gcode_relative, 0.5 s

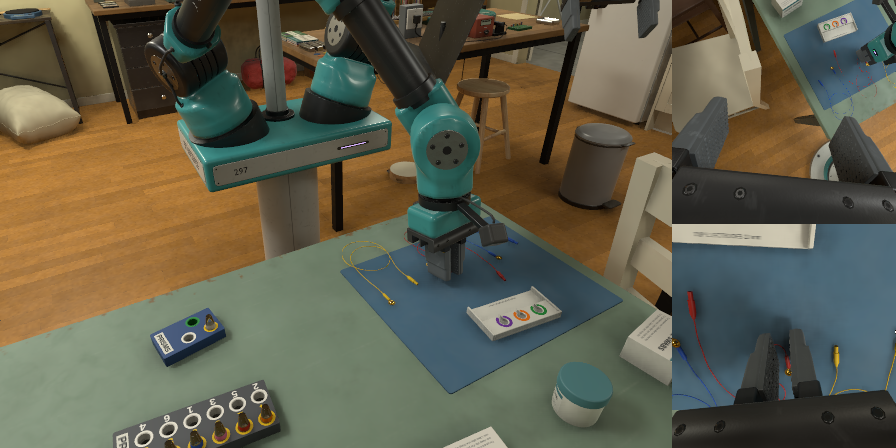R 676 -15 822, 15 3 -99, 13 -99 -1, 14. L 609 307 1110, 56 -34 -76, -57 -82 -6, 94. Camera 1085 -400 1251, -75 38 -55, 46 89 -2

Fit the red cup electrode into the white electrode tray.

T1 G91 G1 X0.0 Y0.1 Z-3.8 A0.0 B0.0 C-0.5 S0.1
